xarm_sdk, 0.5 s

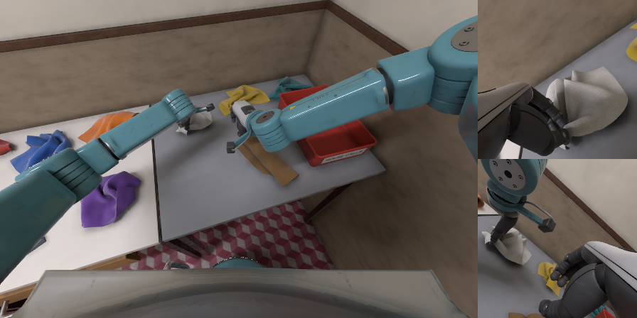R 546 3 122, 31 15 -94, 90 27 34, 33, tips 15 23 124, 21 71 125, 4 71 125. L 621 201 37, 5 0 -100, -82 -57 -4, 0, tips 16 -41 122, 21 -56 124, 4 -57 124. Base. Head 0 57. Camera 143 0 554, 54 0 -84, 0 -100 0
right.set_servo_cartesian([545.9, 3.0, 121.9, 160.0, -2.7, 108.0])
right.set_gripper_position(292)
right.move_thumb(15.4, 22.7, 123.9)
right.move_index(21.2, 70.5, 124.9)
right.move_middle(4.1, 70.8, 125.1)
left.set_servo_cartesian([620.9, 200.8, 36.7, -177.7, -2.0, -55.1])
left.set_gripper_position(0)
left.move_thumb(15.8, -41.4, 121.7)
left.move_index(21.3, -55.7, 123.9)
left.move_middle(3.9, -56.7, 124.4)
base.move(0.0, 0.0, 0.0)
head.move(0.0, 57.3)

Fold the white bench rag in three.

right.set_servo_cartesian([545.9, 2.9, 121.8, 160.0, -2.7, 108.0])
right.set_gripper_position(291)
right.move_thumb(15.5, 22.3, 124.0)
right.move_index(21.1, 70.8, 124.9)
right.move_middle(4.1, 71.3, 125.0)
left.set_servo_cartesian([620.3, 200.8, 39.0, -177.8, -1.9, -55.1])
left.move_thumb(15.6, -45.8, 121.2)
left.move_index(20.3, -52.6, 122.9)
left.move_middle(3.9, -54.7, 123.4)
base.move(0.1, -0.1, 0.0)
